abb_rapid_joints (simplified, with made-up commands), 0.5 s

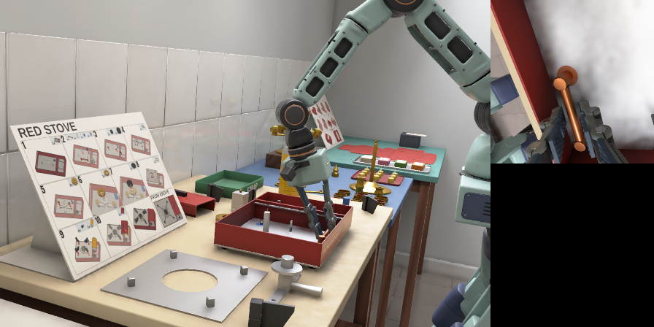R joints -18 43 8 106 -6 54 -63, 374 158 863, -34 -14 -93, 94 1 -34, 21. Torso joints 385. Base. Camera 110 1331 1236, 37 -91 -19, -92 -39 8
MoveAbsJ [-18.2,42.5,7.8,105.9,-5.7,53.5,-63.0], v10, fine, tool0;
g_MoveTo 20.6;
Set_torso [384.8];
Set_base [0.0,0.0,0.0];

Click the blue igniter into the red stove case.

MoveAbsJ [-17.7,38.8,7.6,104.8,-4.6,57.3,-61.4], v80, fine, tool0;
Set_base [0.0,0.1,0.0];
